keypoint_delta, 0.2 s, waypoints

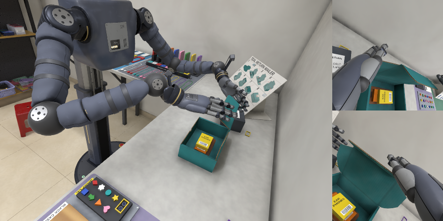R 180 352 484, 48 88 5, 87 -46 -16, 26, tips 55 104 74, 27 143 97, 4 147 110, -18 145 98, -40 122 85. L 324 360 683, -46 19 -87, -86 -36 37, 29, tips 55 -104 74, 27 -143 97, 5 -154 102, -17 -145 97, -40 -123 85. Base. Camera 1414, 7 56 83, 99 -12 0

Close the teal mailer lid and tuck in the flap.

R506495451481491566492500550t499500501i500500500m500507492r500500500l500500500 L500500500504502499496499502t500500500i500501501m500500500r500500499l500500500 B501500500
